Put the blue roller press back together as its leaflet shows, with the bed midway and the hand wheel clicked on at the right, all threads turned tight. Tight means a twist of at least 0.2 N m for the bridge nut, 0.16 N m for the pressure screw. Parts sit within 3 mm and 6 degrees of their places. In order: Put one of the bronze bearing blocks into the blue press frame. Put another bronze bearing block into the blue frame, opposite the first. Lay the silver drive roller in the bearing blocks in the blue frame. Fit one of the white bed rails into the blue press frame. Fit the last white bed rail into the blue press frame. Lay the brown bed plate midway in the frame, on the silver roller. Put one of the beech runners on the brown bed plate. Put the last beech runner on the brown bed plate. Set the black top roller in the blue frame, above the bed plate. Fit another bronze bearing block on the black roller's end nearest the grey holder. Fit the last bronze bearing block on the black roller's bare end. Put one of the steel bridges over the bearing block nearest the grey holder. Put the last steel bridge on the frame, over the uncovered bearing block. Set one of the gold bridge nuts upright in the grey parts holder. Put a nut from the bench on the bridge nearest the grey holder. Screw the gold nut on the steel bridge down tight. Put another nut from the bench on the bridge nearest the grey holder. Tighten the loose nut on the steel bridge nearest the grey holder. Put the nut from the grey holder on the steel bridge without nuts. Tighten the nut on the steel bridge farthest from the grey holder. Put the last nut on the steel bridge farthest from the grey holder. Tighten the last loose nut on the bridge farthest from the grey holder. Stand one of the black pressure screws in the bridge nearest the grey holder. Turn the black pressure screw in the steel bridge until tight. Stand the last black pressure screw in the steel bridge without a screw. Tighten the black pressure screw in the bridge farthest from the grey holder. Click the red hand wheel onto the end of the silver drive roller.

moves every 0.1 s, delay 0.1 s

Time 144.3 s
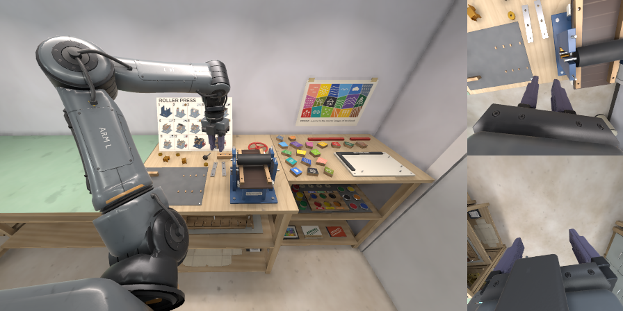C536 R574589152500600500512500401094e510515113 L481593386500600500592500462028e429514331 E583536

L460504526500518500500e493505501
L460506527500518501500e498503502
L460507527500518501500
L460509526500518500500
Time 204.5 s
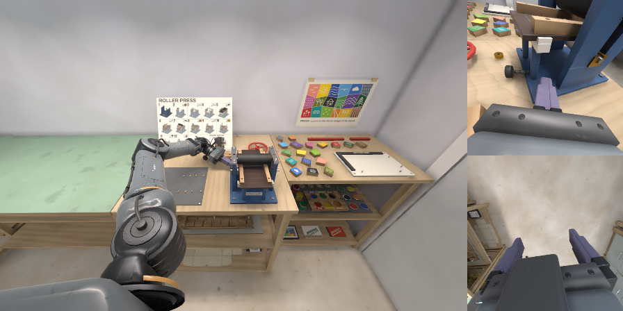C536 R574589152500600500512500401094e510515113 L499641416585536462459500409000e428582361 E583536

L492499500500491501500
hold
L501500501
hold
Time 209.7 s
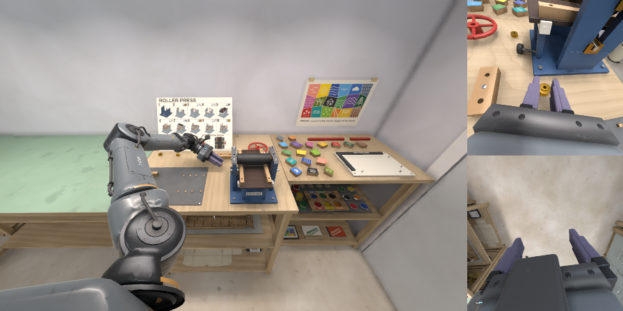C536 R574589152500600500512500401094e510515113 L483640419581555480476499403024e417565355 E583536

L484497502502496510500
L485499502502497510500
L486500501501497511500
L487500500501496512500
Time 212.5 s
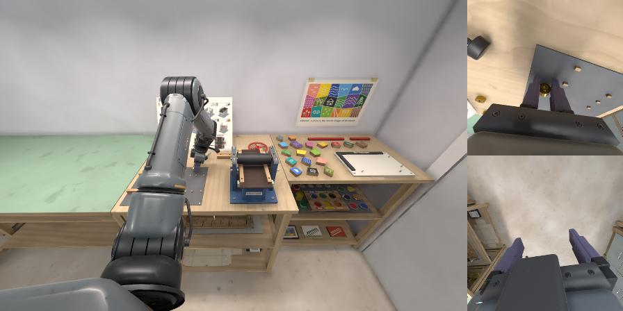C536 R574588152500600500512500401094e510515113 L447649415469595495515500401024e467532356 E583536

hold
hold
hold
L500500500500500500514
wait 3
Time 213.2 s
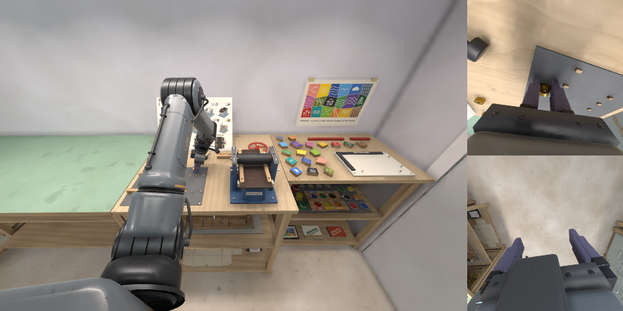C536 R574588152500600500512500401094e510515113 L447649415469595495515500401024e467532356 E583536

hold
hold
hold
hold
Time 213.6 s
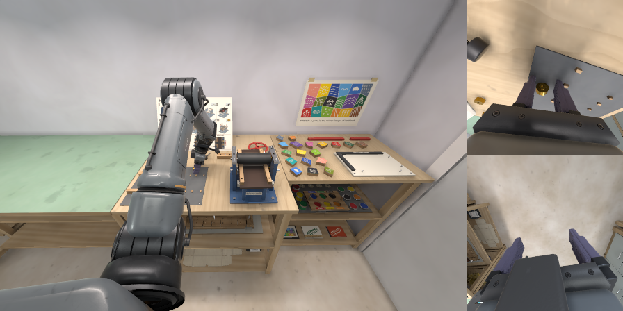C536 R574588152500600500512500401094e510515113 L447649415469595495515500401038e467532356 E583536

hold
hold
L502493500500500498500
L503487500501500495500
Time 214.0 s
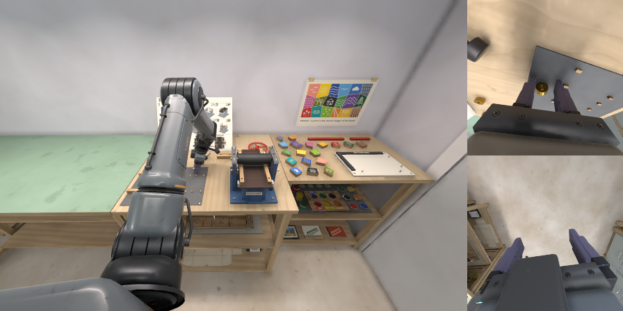C536 R574588152500600500512500401094e510515113 L447649415469595495515500401038e467532356 E583536

L500489501502500490500
L496495500502501485500
L494497499502501482500
L494497499502501482500
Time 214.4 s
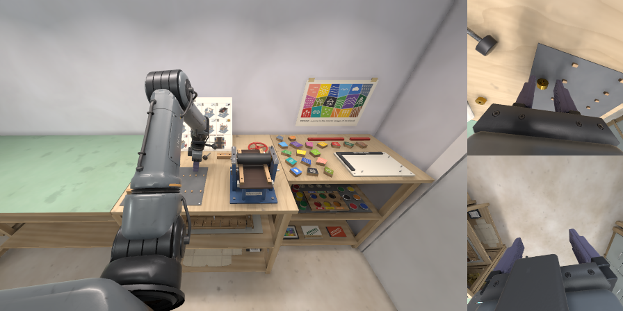C536 R574588152500600500512500401094e510515113 L447645415483598498514500401038e458527353 E583536

L494497499502501482500
L495497499503500482500
L495497499503500483500
L495498499502500483500
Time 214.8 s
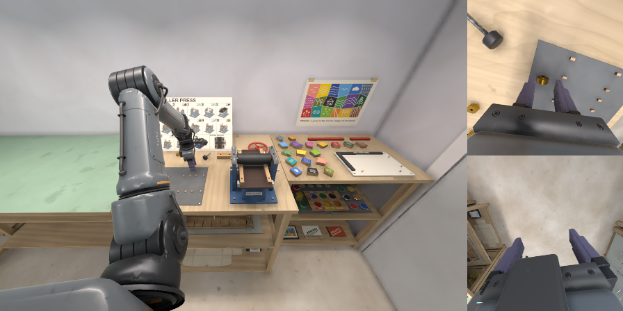C536 R574588152500600500512500401094e510515113 L445644415510599502513500401038e440526349 E583536

L496499500502501483500
L496499500502501483500
L496499499502500482500
L496500499503500482500
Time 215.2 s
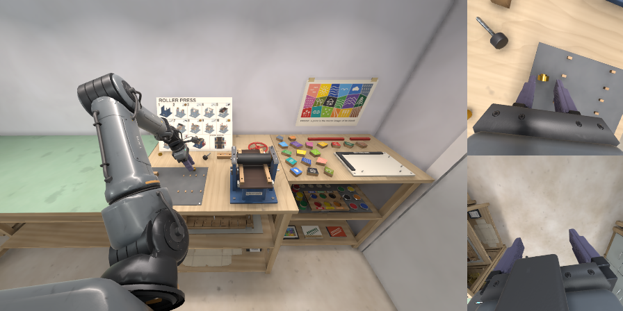C536 R574588152500600500512500401094e510515113 L443643415539592505512500401038e420533344 E583536

L497501500503500482500
L498501500502500481500
L498501500502500481500
L497502499502500481500
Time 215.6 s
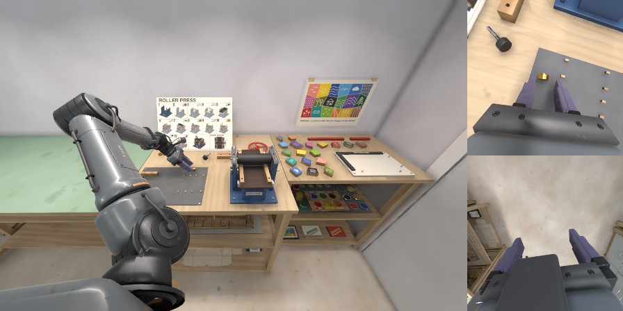C536 R574588152500600500512500401094e510515113 L442643414560579507512500401038e409542341 E583536

L497502499502500482500
L497502500503500482500
L498501500503500482500
L497501499502500484500
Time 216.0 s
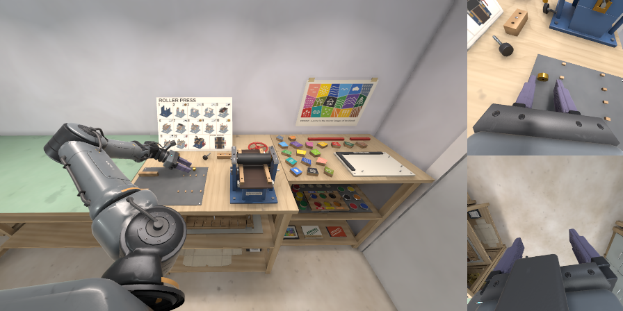C536 R574588152500600500512500401094e510515113 L441644414580559510512500401038e397559336 E583536

L498501500501500490500
hold
hold
hold
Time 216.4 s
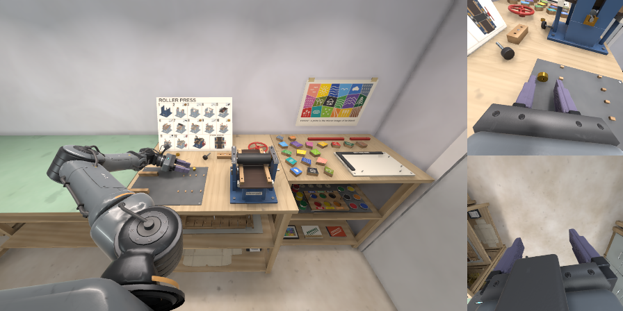C536 R574588152500600500512500401094e510515113 L440645414588545511512500401038e393571333 E583536

hold
L505502502500499500500
L510503505500497500500
L512504505
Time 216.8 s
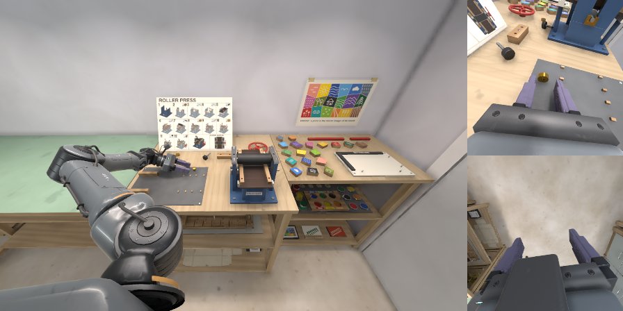C536 R574588152500600500512500401094e510515113 L440645415588545511513500401038e393571333 E583536

L510504503
L509504502500499500500
L508504501
L505503500
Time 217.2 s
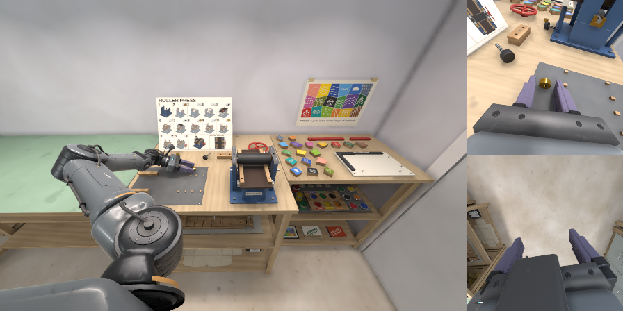C536 R574588152500600500512500401094e510515113 L445646416588545514515500401038e394571334 E583536

hold
hold
L499500501500500500462
hold
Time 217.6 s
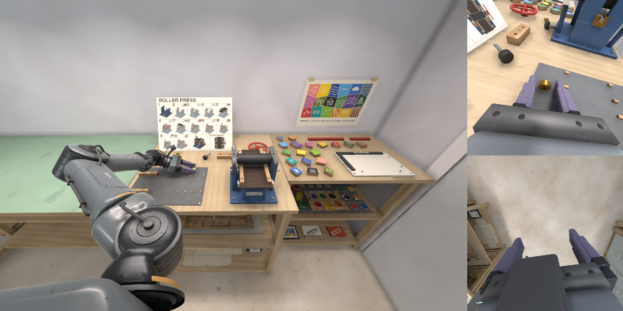C536 R574588152500600500512500401094e510515113 L446647416588545514515500401038e394571335 E583536

L500500500
hold
hold
hold
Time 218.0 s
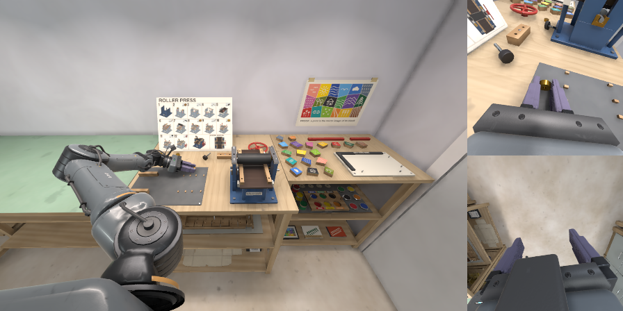C536 R574588152500600500512500401094e510515113 L446647416588545514515500401022e394572335 E583536

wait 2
L500495500500500501500
L501491500499500504500
L501492501498500510500
L501495500498501515500
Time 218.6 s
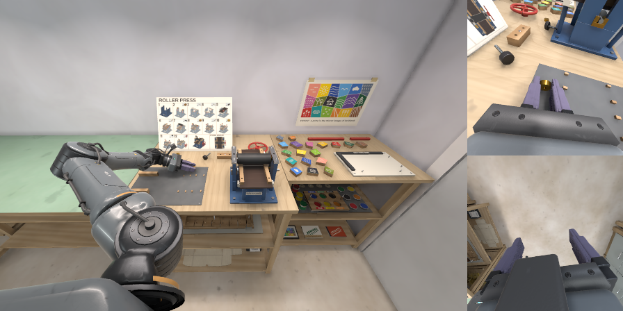C536 R574588152500600500512500401094e510515113 L446645416587548514516500401022e395568335 E583536

L501497500498501516500
L500499500497500517500
L500499500497500517500
L500499500497500516500e522471508
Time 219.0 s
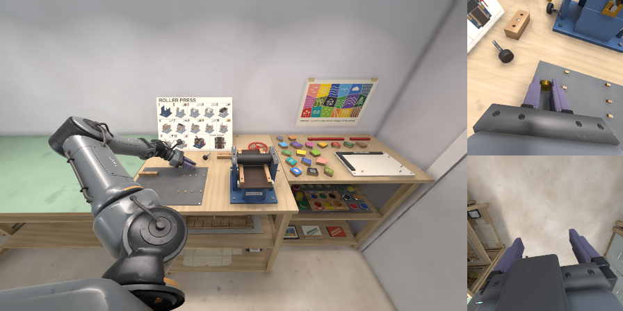C536 R574588152500600500512500401094e510515113 L447644416570570511515500401022e406548340 E583536

L500499500497500516500
L500499500498500516500
L500499500498500516500
L499500500497500517500
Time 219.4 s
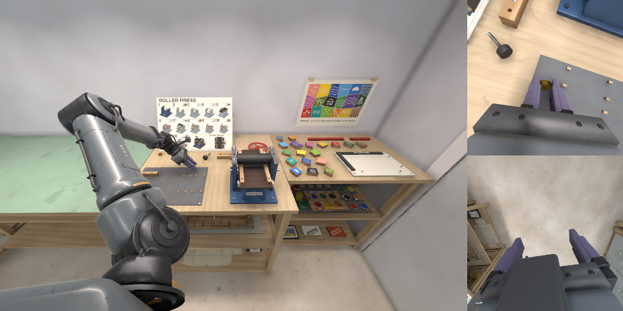C536 R574589152500600500512500401094e510515113 L447644416554584508515500401022e414539343 E583536

L499500500497500517500
L500501500498500516500
L500501500498500516500
L500501500497500517500
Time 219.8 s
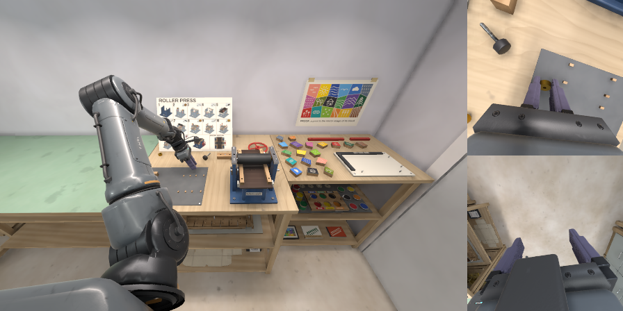C536 R574589152500600500512500401094e510515113 L446644416531595505515500401022e428531347 E583536

L500502500497500517500
L500503500497500517500
L499503500497500517500
L499502500498500517500
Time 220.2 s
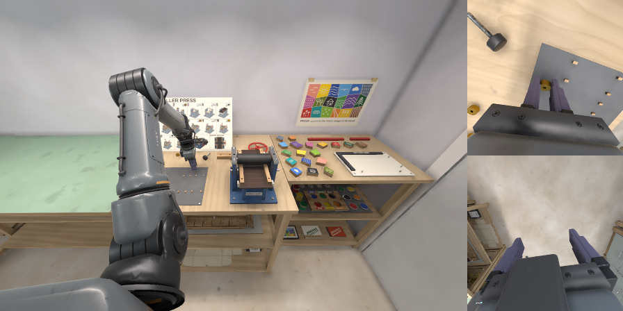C536 R574589152500600500512500401094e510515113 L446645416505600501515500401022e444527351 E583536

L500502500498500516500
L500502500497500516500
L500502500497500516500
L500503500498500515500
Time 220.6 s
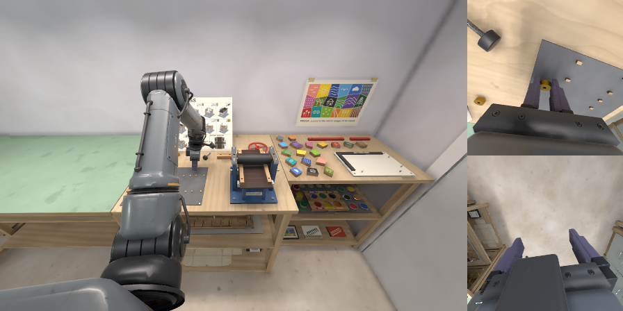C536 R574589152500600500512500401094e510515113 L446646416480598497515500401022e459529354 E583536

L500504500499500510500
L500505500499500505500
L499506500
L500506500
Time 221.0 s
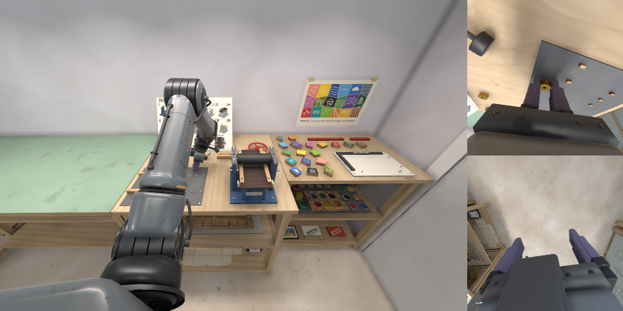C536 R574589152500600500512500401094e510515113 L446648416465593494515500401022e469533357 E583536

L500503500
L500501500
hold
hold
L500500500500500500520
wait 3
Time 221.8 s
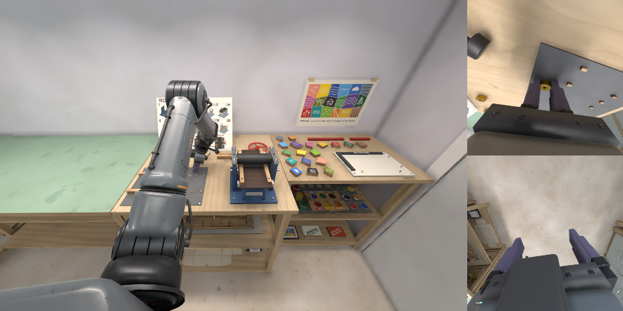C536 R574589152500600500512500401094e510515113 L446649416465593494515500401022e469534357 E583536

hold
hold
hold
hold
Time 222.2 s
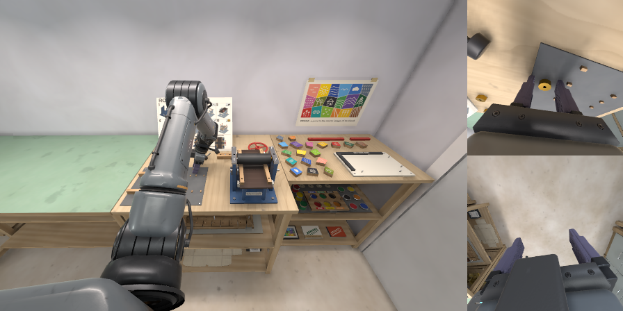C536 R574589152500600500512500401094e510515113 L446649416465593494515500401042e469534357 E583536

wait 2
L504491501
L506481502500501500488
L505472507500503498500
L500468513500506495500
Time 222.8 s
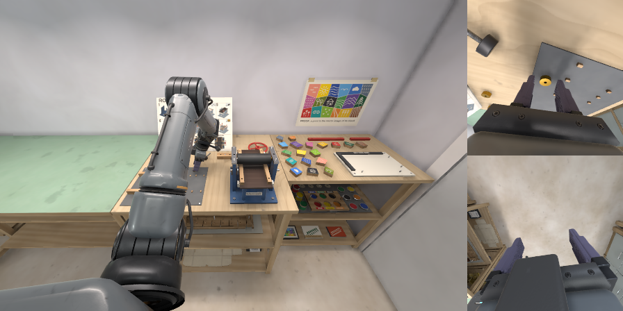C536 R574589152500600500512500401094e510515113 L447644417465594495514500401042e470532356 E583536

L494471522500509492500
L489478529499510490500
L485490535499511490500
L483500540500512489500
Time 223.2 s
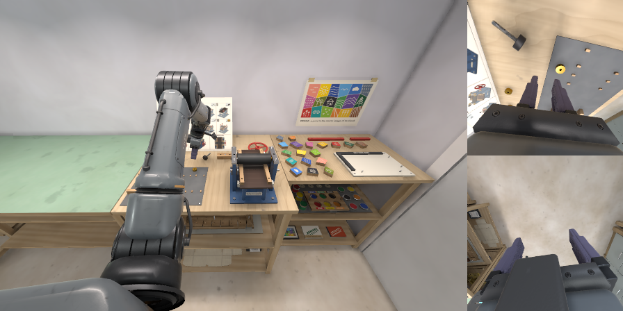C536 R574589152500600500512500401094e510515112 L444632428477597498500498400030e465528354 E583536

L482509541500512489500
L482514540500512489500
L483517536500511490500
L486517531500509491500
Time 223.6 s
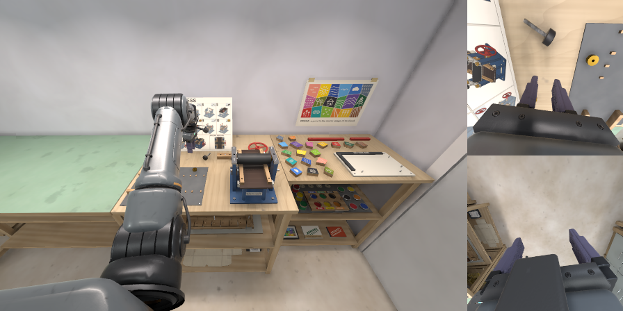C536 R574589152500600500512500401094e510515112 L436636445493600500482499402030e454544362 E583536

L490514523500505494500
L494510516501502498500
L497505509501501500500
hold
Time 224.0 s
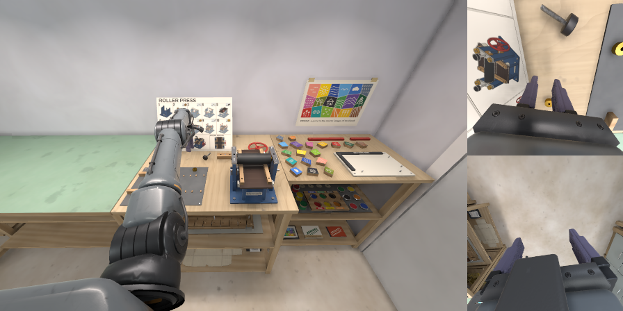C536 R574589152500600500512500401094e510515112 L432641454500600500475500403030e448566367 E583536

hold
hold
B499500500
B492501500
L500500500 B480502500
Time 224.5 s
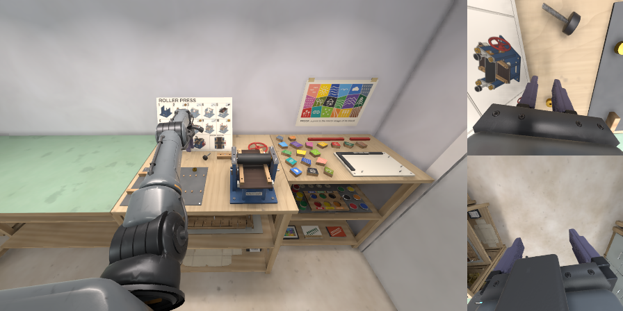C536 R574589152500600500512500401094e510515113 L432642455500600500474500403030e448568367 E583536

B465504500
B453505500
B446506500
B443507500
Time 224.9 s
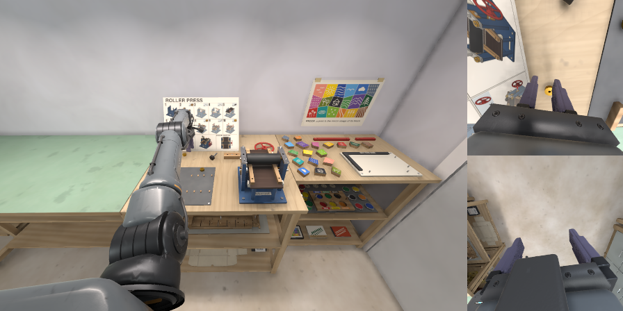C536 R574589152500600500512500401094e510515113 L432642455500600500475500403030e448568367 E583536

B443507500
B448506500
B456505499
B468503499
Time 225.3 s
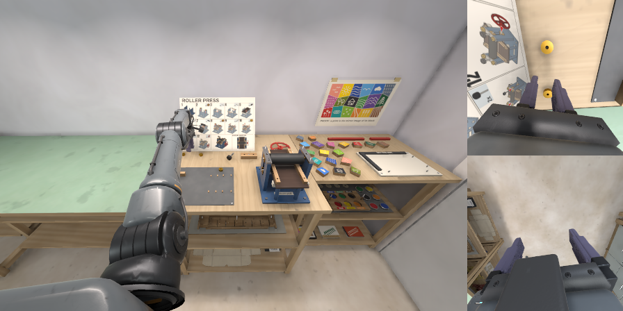C536 R574589152500600500512500401094e510515113 L432641455499600500475500403030e448568367 E583536

B482502500
hold
hold
hold
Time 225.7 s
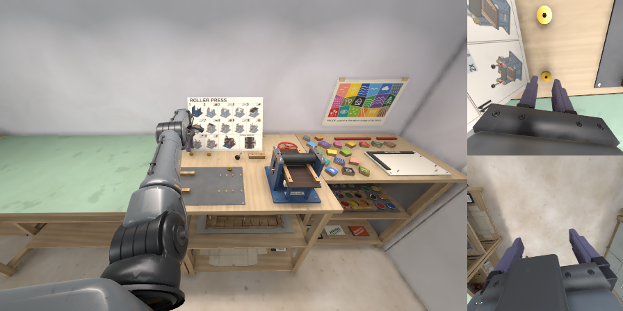C536 R574589152500600500512500401094e510515112 L432641455500600500475500403030e448568367 E583536

hold
hold
hold
L498501500
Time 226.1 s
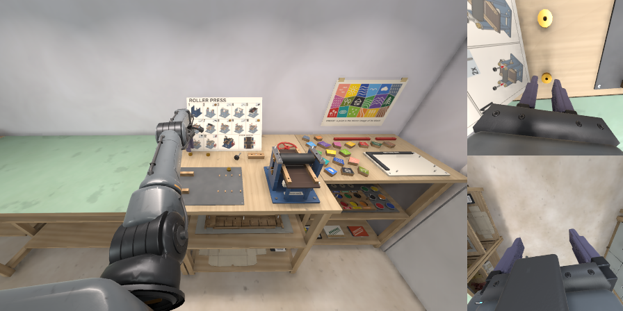C536 R574589152500600500512500401094e510515113 L432642455500600500475500403030e448568367 E583536

L497502499
L498505499
L499507500
L500506500
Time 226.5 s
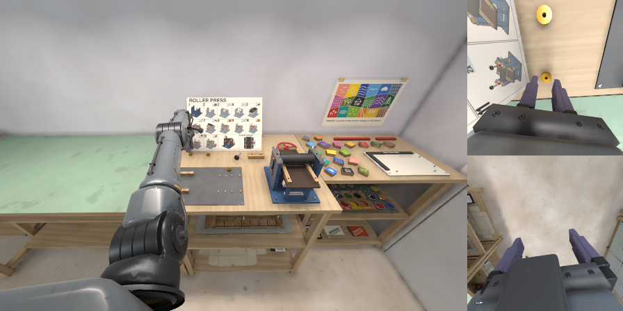C536 R574589152500600500512500401094e510515113 L431643455500600500475500403030e448568367 E583536

hold
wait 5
L500500500500500500505
hold
hold
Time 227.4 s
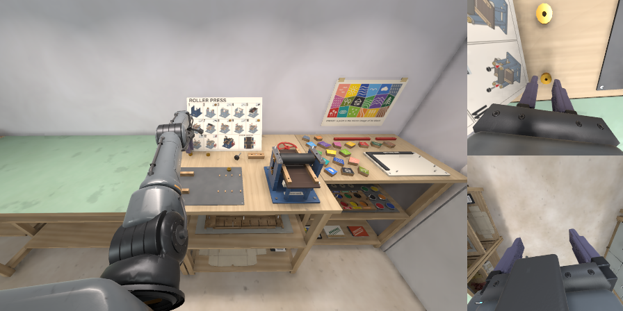C536 R574589152500600500512500401094e510515113 L431644455500600500475500403030e448569367 E583536

hold
L500503499
L500508498
L500513498
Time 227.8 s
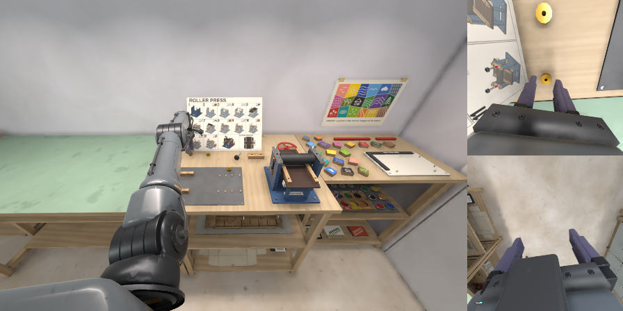C536 R574589152500600500512500401094e510515113 L431645454500600500475500403035e448569367 E583536

L500516499
L500512500
L500505501
hold
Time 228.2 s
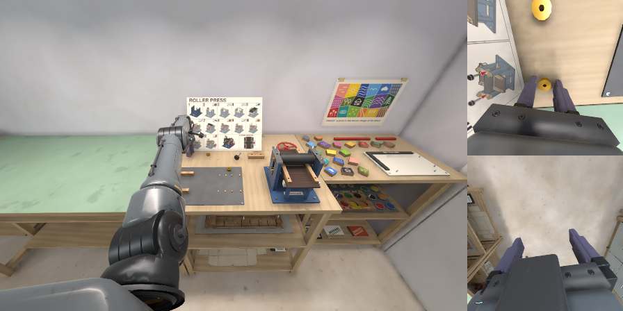C536 R574589152500600500512500401094e510515113 L431650454500600500475500403035e448572368 E583536

L500500500
L500500500500500500465
hold
hold
hold
